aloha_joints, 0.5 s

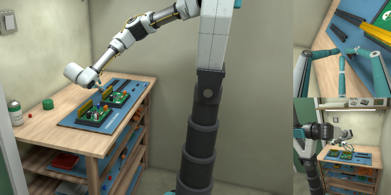R joints 68 17 -113 70 51 -108 -26, 600 -306 54, 2 -84 -53, -2 53 -85, 13, tips 0 -13 199, 11 7 199, -11 6 199. Torso joints 480. Base. Camera 17 828 567, 23 -88 -42, -96 -27 3
[1.182, 0.292, -1.979, 1.216, 0.888, -1.879, -0.454, 0.07, 0.000, -0.013, 0.199, 0.011, 0.007, 0.199, -0.011, 0.006, 0.199, 0.480, 0.000, 0.000, 0.000]

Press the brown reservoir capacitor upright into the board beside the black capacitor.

[1.184, 0.337, -1.936, 1.259, 0.904, -1.842, -0.442, 0.19, 0.000, -0.023, 0.199, 0.019, 0.012, 0.199, -0.019, 0.011, 0.199, 0.480, 0.000, 0.000, 0.000]
